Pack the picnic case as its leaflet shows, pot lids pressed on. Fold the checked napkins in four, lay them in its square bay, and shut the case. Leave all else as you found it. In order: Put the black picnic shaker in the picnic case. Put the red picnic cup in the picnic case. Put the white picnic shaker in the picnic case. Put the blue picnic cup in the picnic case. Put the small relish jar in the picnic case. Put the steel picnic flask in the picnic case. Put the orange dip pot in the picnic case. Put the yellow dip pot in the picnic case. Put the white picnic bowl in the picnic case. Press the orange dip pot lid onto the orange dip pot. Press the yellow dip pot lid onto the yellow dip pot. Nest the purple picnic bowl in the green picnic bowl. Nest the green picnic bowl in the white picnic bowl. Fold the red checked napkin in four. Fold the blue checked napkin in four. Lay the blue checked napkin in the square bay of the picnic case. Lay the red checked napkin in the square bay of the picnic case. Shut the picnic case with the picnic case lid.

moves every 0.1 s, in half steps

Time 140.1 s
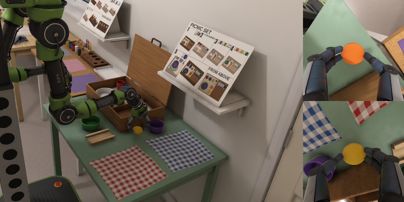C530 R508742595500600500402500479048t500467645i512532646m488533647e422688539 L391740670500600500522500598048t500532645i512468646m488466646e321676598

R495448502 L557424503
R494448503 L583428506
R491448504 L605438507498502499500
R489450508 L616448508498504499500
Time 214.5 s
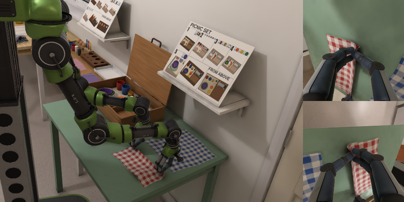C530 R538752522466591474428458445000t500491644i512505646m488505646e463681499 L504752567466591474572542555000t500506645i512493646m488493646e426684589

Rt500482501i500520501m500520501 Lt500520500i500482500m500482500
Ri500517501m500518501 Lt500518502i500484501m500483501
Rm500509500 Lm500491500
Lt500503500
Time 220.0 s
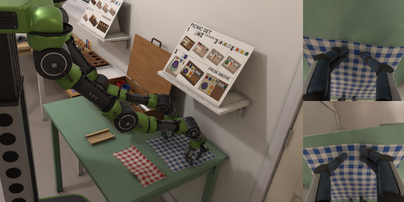C530 R582754551500600500416500445028t500477646i512522647m488522647e490670511 L552754600500600500586500552028t500523646i512478647m488478647e452681593

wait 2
L498500500
R498502500 L498502500
R498504500 L498504500
R498504500 L498506500
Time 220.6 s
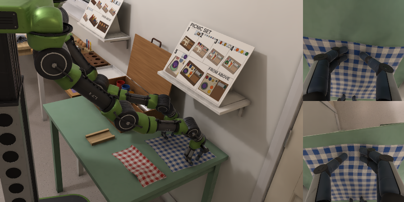C530 R582754551500600500416500445028t500477646i512522647m488522647e491670512 L552754600500600500586500552028t500523646i512478647m488478647e452681593

R496506499 L498506500
L498506500
L498508500
hold
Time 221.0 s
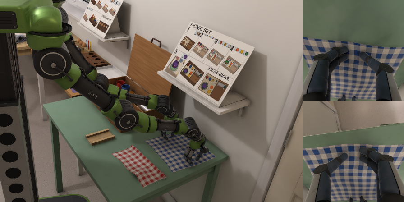C530 R582755551501600500416500445028t500477645i512522647m488522647e491669512 L552755600500600500586500551028t500523646i512478647m488478647e453681593

Ri500501500 L498506500m500499500
hold
R496506499
L498504500
Li500499500
Rt500499500
hold
Lt500501500m500499500
hold
Ri500500501
Rt500504500i500496500m500496500 Lt500495500i500504500m500505500
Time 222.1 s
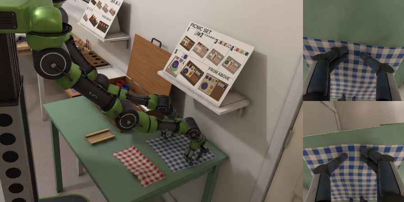C530 R583755551500600500416500445028t500477645i512522646m488522646e492669512 L553755600500600500586500551028t500523645i512478646m488478646e453681593

hold
Rt500504500i500495500m500495500 Li500504500m500505500
Rt500504500i500496500m500496500 L496506499t500495500i500504500m500505500
Rt500504500i500496500m500496500 Li500504500m500505500
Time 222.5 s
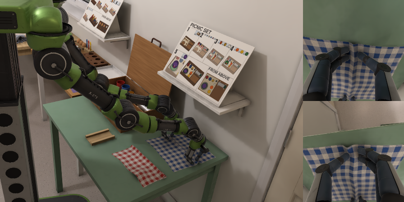C530 R583755551501600500416500445017t500482645i512517646m488517646e492669512 L553755600500600500586500551016t500517645i512483646m488484646e453681593

Rt500504500i500496500m500496500 Lt500496500i500504500m500505500
R494508499t500504501i500496501m500496501 L496504501t500496500i500504500m500505500
Rt500504501i500496501m500496501 Lt500496500i500504500m500504500
Rt500504500i500496500m500496500 Lt500496500i500504500m500504500
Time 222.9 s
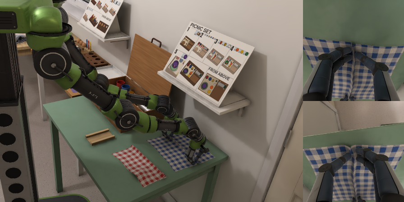C530 R583754551501600500416501445008t500487646i512512647m488513647e492669512 L552755600500600500586500551006t500512645i512488646m488489646e453681593

R495508497t500505500i500495500m500495500 L498506500t500496500i500504500m500504500
R495506497t500505500i500495500m500495500 Lt500496500i500504500m500504500
Rt500504500i500495500m500495500 Lt500496501i500504501m500504501
Rt500505500i500495500m500495500 Lt500497501m500504501
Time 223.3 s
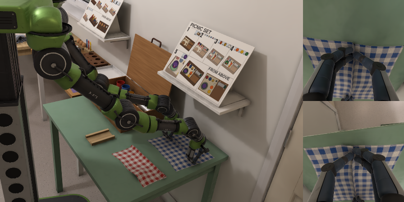C530 R583754551501600500416501445000t500492646i512507647m488508647e492669512 L553755600500600500586500551000t500508646i512491647m488493647e453681593

Rt500505500i500495500m500495500 Lt500496500i500504500m500505500
Rt500501500i500494500m500494500 Lt500499500i500506500m500507500
Rt500500499i500493499m500493499 Li500506499m500504499
Rt500507497i500495497m500495497 L496506501t500499499i500507499m500502499
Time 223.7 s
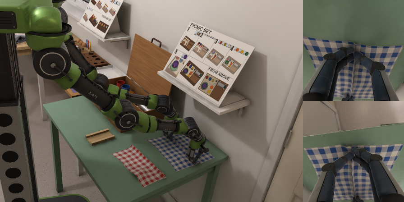C530 R583754551501600500416501445000t500490646i512504648m488505648e492669512 L553754600501600500586500551000t500509647i512494648m488495648e453681593

Rt500514494i500492495m500491495 Lt500493497i500504498m500506497
Rt500520491i500488493m500488493 Lt500487495i500508496m500510496
Ri500487493m500486493 Lt500482491i500512493m500514493
R493506496t500518491i500487494 Lt500482491i500514494m500515493
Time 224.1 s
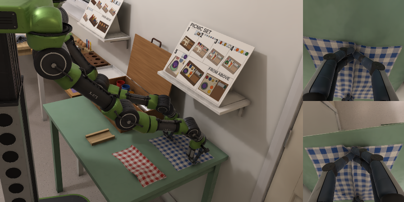C530 R583754551501600500416501445000t500493646i512505647m488505647e492669512 L553755600500600500586500551000t500507646i512495647m488496647e453681593

Li500514494
hold
R495506497500500502500
hold
hold
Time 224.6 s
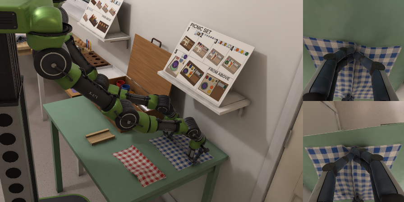C530 R583754551500600500416501445000t500493646i512505647m488505647e492669512 L553755600501600500586500551000t500507646i512495647m488496647e453681593

hold
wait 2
R493502495500500500500 L494502501
R493498495 L494496501502500500500
R493490495500500498500 L492490498502500498500
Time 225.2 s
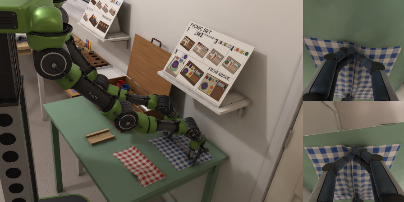C530 R582754551500600501416501445000t500494646i512505647m488505647e491670511 L553754600500600500586499551000t500507646i512495647m488496647e452681593

R493482495501500496500 L492482498
R493474496503500496500 L492474498503500496500
R491470496503500496500 L491470496503500496500
R493468495503500495500 L493470496503500495500
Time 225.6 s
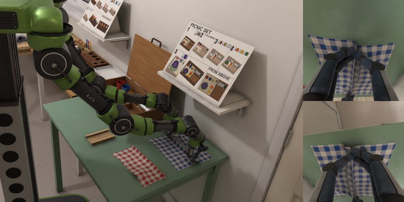C530 R581750551503600502416503445000t500494645i512505647m488505647e487674510 L552750599503600502586497551000t500507646i512495647m488496647e449683592

R493468495 L493470496503500496500
R493474496503500496500 L495474497503500496500
R495476497503500496500 L496478497503500496500
R495484497 L496484499
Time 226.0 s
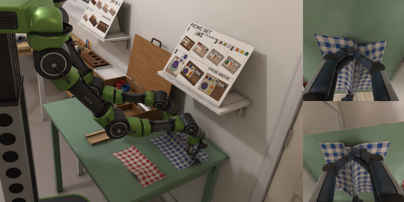C530 R580746550505600504417506445000t500494645i512505647m488505647e483678508 L551746599505600503586494551000t500507646i512495647m488496647e447685592

R496486497 L494488499
L496492499
R498496500
hold
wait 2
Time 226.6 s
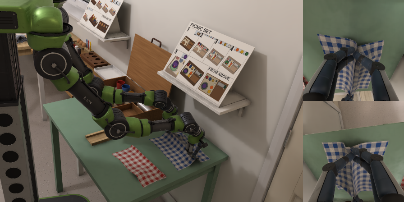C530 R580745550505600504417507445000t500494645i512505647m488505647e482678508 L551745598505600503586494551000t500507646i512495647m488496647e446685592

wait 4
R498492500500500498500 L498492502502500498500
R498484500501500496500 L496486499503500496500
R496476499503500495500 L496476499503500495500
R495470497505500493500 L494470499504498493500
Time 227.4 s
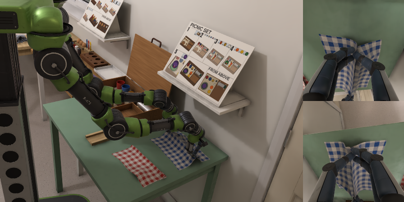C530 R580743550507600505417509445000t500494645i512505647m488505647e481679507 L551743598507600505586491551000t500507646i512495647m488496647e445686592

R495464497506500491500 L496464499506498491500
R496460497506500491500 L494460499506500491500
R496458499506500491500 L496458499508500491500
R496458499506500491500 L496458497506500491500
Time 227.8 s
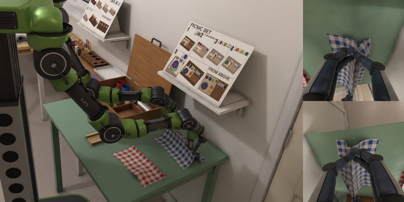C530 R580736550513599508418515446000t500494645i512505647m488505647e477682505 L550736598513599508585485551000t500507646i512495647m488496647e442687591

R495458497506500489500 L496458497506500489500
R496458497506502489500 L494458499506500489500
R495458497506500489500 L494458499506500491500
R496458499506500491500 L494458499506500491500
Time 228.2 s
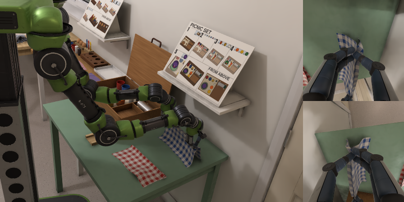C530 R580729550519598512418522447000t500494645i512505647m488505647e473685504 L550729598518598511584478550000t500507646i512495647m488496647e439688590

R496462499505500493500 L496462499506500491500
R496468499505500493500 L496470499505500493500
R496476497 L496478499505500495500
R498482500503500496500 L496482499
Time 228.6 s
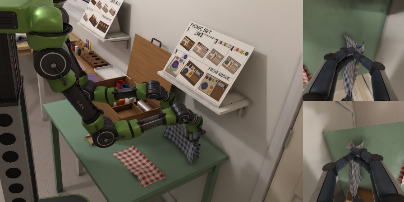C530 R579722549524596515420528447000t500494645i512505647m488505647e471686503 L550723598524596515582472549000t500507646i512495647m488496647e437689590

R498490500
hold
hold
hold
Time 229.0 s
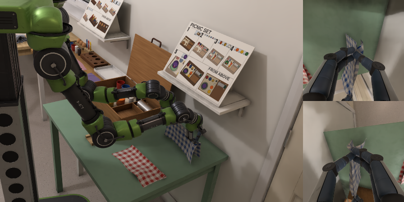C530 R579721550524596516420529447000t500494645i512505647m488505647e471686503 L550721598524596516582471549000t500507646i512495647m488496647e437689590

hold
hold
hold
hold
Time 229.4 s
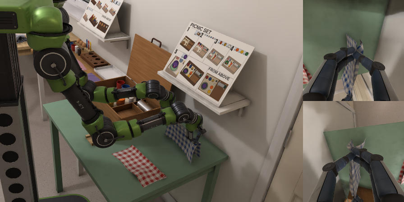C530 R579721550524596516420529447000t500494645i512505647m488505647e471686503 L550721598524596516582471549000t500507646i512495647m488496647e437689590

hold
hold
hold
hold
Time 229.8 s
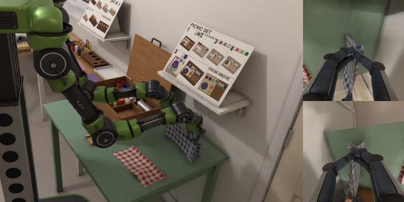C530 R579721550524596516420529447000t500494645i512505647m488505647e471686503 L550721598524596516582471549000t500507646i512495647m488496647e437689590

hold
hold
hold
hold
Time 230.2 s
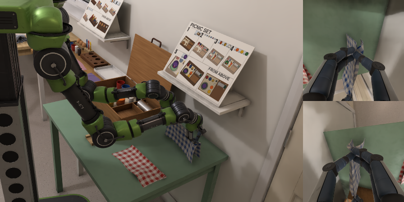C530 R579721550524596516420529447000t500494645i512505647m488505647e471686503 L550721598524596516582471549000t500507646i512495647m488496647e437689590

hold
R495504497 L495504497500500498500
R491508494 L491510496
R484516491500500498500 L484516491
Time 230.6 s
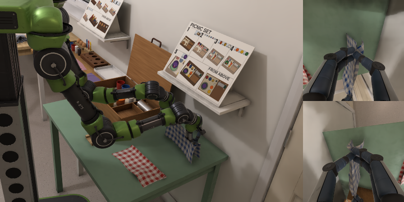C530 R578722549524596516420529447000t500494645i512505647m488505647e470686502 L549723597525596516582471549000t500507646i512495647m488496647e436690590

R478518485 L478518487
R471520482 L471518482
R467516479 L467518479
R464518478 L464518478
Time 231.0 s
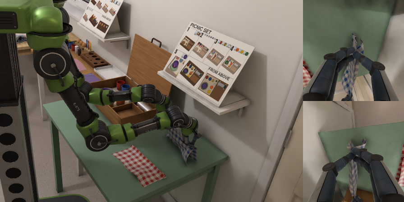C530 R573726546525595516420530447000t500494645i512505647m488505647e465689500 L544726594525596516582471549000t500507646i512495647m488496647e432691589

R464520478 L464520478500500498500
R465522479500500498500 L465520479
R467524479 L465524479
R467526479 L467526481
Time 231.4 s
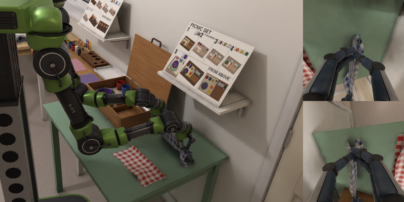C530 R567730542526595516421530447000t500494645i512505647m488505647e458692497 L538731590526595516582470549000t500507646i512495647m488496647e426693589

R469526482 L469528482
R469528482 L469530482
R469530482 L469530482502500498500
R471530482502500498500 L471530482
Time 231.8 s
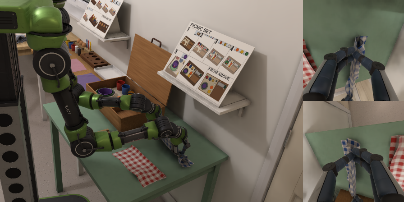C530 R563735539526595516421530447000t500494645i512505647m488505647e452694495 L533735587526595517582469549000t500507646i512495647m488496647e420695589

R471532482 L471532482
R471532482 L471530482
R471532482 L471532482
R471530482 L471532482
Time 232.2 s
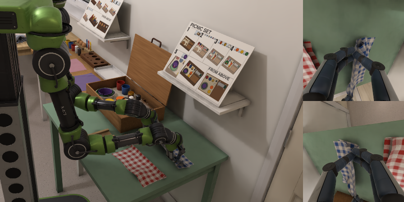C530 R557742536526595517421532448000t500494645i512505647m488505647e446695493 L528742584526595517581468549000t500507646i512495647m488496647e416695590

R471532482 L471532484
R471530482500500498500 L471532484500500498500
R471532482 L473530484
R475526485 L476528485
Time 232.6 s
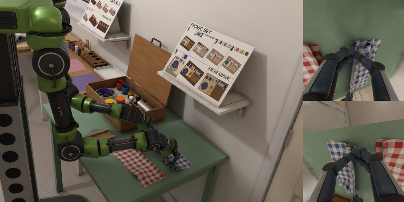C530 R552748532527595517421532448000t500494645i512505647m488505647e440696491 L523748581527595517581468549000t500507646i512495647m488496647e412696590

R478524487 L478524487
R485516491 L484518491
R489512494 L489512494
R493506496 L493506496
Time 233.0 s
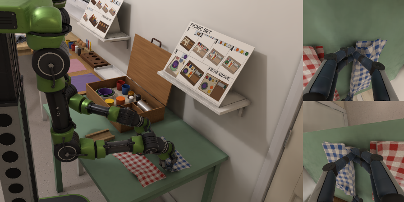C530 R550751531527595517421532448000t500494645i512505647m488505647e437697490 L520751579527595517581468549000t500507646i512495647m488496647e410696590

hold
hold
L498498500
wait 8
Rt500515492i500487494m500488494 Lt500484492i500512494m500513494
Rt500505496i500497497m500497497 Lt500494496i500502497m500503497
Rt500490499i500511499m500511499 Lt500509499i500489499m500488499
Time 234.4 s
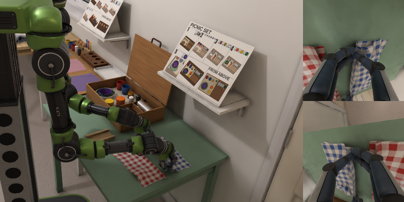C530 R549751531527595517421532448000t500494645i512505647m488505646e437697490 L520751579527595517581468549000t500507646i512495647m488496647e410696590

Rt500484500i500516499m500518500 Lt500515500i500482500m500485500
Rt500480501i500519500m500518501 Lt500519501i500481501m500480500
Rt500488501i500512501m500511501 Lt500512501i500489501m500487501
Ri500505501 Lt500505500m500493500
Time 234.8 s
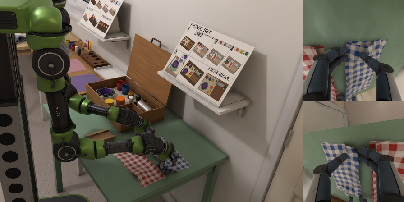C530 R549751531527595517421532448027t500477645i512521646m488522646e437697490 L520751579527595517581468549027t500523645i512478647m488480647e410696590

Lm500498500
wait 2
R498496500 L498496500
R498486500e500488500 L498486500e500488500
R498468500e500470500 L498468500e500470500
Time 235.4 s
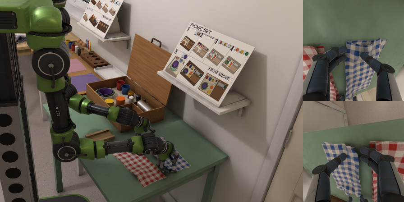C530 R549750531527595517421532448032t500475645i512524647m488524646e437696490 L520751579527595517581468549032t500525645i512476647m488476647e410696590

R498452502e500456500 L498452500e500456500
R498442502e500450500 L498444502e500450500
R498442500e500450500 L498444502e500450500
R500450500e502450500 L498450502e502450500
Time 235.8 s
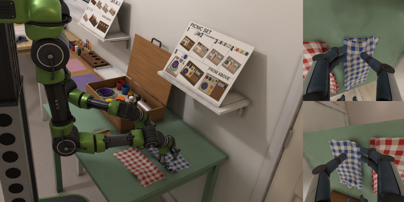C530 R549742531527595517421532448032t500475645i512524647m488524646e437688490 L520743579527595517581468549032t500525645i512476647m488476647e410688591

R500468500e502458500 L498466500e502458498
hold
hold
hold
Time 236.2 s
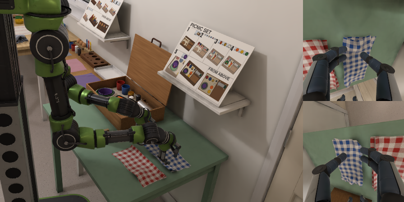C530 R549737531527595517421532448032t500475645i512524647m488524646e437683490 L520737579527595517581468549032t500525645i512476647m488476647e410682591

hold
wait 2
R496494491 L498490500
R495490483 L498480500498498500500
R493484474 L502476492489492496500
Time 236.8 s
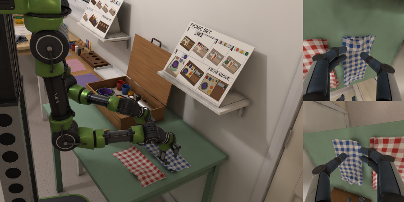C530 R549737530527595517421532448032t500475645i512524647m488524646e436683489 L520736579527595517581468549032t500525645i512476647m488476647e410682591

R492482468 L504478482479486494500
R491478462 L507484475467478491500
R491478455 L510488469461474490500
R490476449 L513490468459472490500
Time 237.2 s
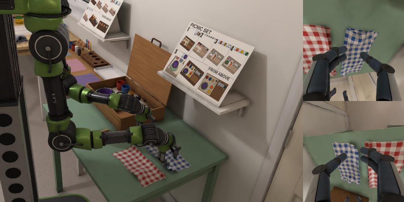C530 R548733523527595518421532448032t500475645i512524647m488524646e434683488 L521733574530595504573475564032t500525645i512476647m488476647e410682590

R487478444498500502500 L515488468458470487500
R483480442495498505500 L516488469458468487500
R483482442495496507500 L516486469453466489500
R483486442492494509500 L521482467449462488500
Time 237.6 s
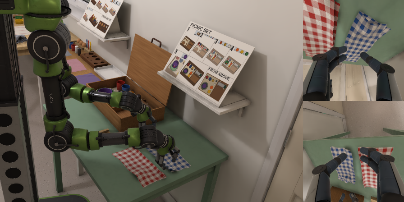C530 R545730512525596516421530446032t500475645i512524647m488524646e431683488 L525731568538591485557490581032t500525645i512476647m488476647e412682590

R483490442492494511500 L527478467445458487500
R481492443491494513500 L533474468442452486500
R481494441489492514500 L536470471440448486500
R481496441489492514500 L538468475437446487500
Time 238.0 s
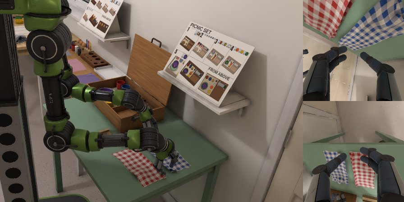C530 R542728502517598512421521442032t500475645i512524647m488524646e432683488 L531726561552579467531518593032t500525645i512476647m488476647e414682590

R481498441489492514500 L541464480435444487500
R478498445489492516500 L541464488435442489500
R480498447489492514500 L542464494437440489500
R483498452489492512500 L541466500438440492500
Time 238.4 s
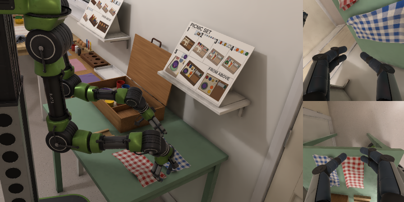C530 R539728492509599507423511437032t500475645i512524647m488524646e435683487 L538721558568562461504550586032t500525645i512476647m488476647e417681589

R486498458490494510500 L540468506438438494500
R487498465492496511500 L538472514440438496500
R487498471494496509500 L535476519439436498500
L532480523441436498500
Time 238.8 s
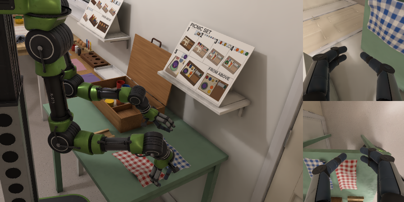C530 R536728484501600501425502434032t500475645i512524647m488524646e437683486 L547714560585544473475581552032t500525645i512476647m488476647e420681589

R495498493 L529486526443434501500
L525492529442434503500
L520496531442434505500
L516504532443434509500
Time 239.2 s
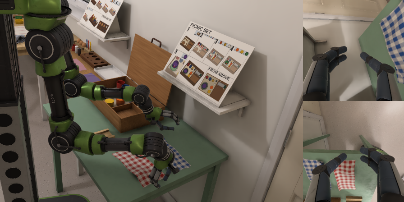C530 R535728483500600501425501433032t500475645i512524647m488524646e437683486 L552713565591540492461591512032t500525645i512476647m488476647e424680588

L512508531445434511500
L509514528444434513500
L501520525446432514500
L498524520446432516500
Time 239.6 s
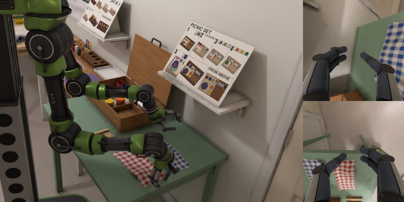C530 R535728483500600501425501433032t500475645i512524647m488524646e437683486 L554716571585550518461582458032t500525645i512476647m488476647e430678588

L493528517447434520500
L490532510447434522500
L487534505448434524500
L484534499448434524500
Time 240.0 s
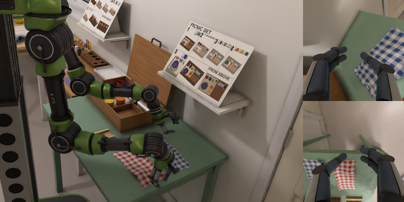C530 R535728483500600501425501433032t500475645i512524647m488524646e437683486 L553721573569566530475560424032t500525645i512476647m488476647e435676587

L483534493450436527500
L482534486451438529500
L483532482455442530500
L484530480458446528500
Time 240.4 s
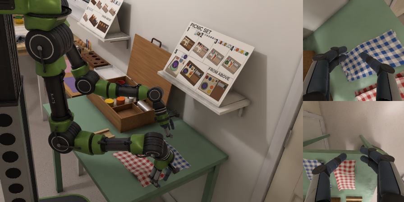C530 R535728483500600501425501433032t500475645i512524647m488524646e437683486 L550728572543585529502532405032t500525645i512476647m488476647e441673587

L484528478462450527500
L486526477465456524500
L486526477467460524500
L490528480469462522500
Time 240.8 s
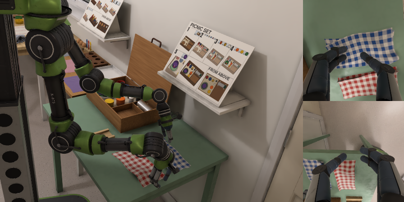C530 R535728483500600501425501433032t500475645i512524647m488524646e437683486 L547734567520596518528512405032t500525645i512476647m488476647e446671587

L491532482471462523500
L496534487476468518500
L498538491483474515500
L498536498488484510500
